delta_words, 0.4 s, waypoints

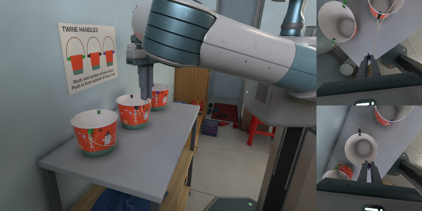R -72 219 919, 1 100 -1, 100 -1 5, 12. L -40 218 673, 1 100 0, 76 -1 65, 12. Base. Camera 470, 1 35 94, 100 -2 0

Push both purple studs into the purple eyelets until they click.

R left 26 up 19 away 64 tipaway 1 ccw 7 close 12 L left 11 up 19 away 57 cw 30 tipleft 1 close 12 B500500500
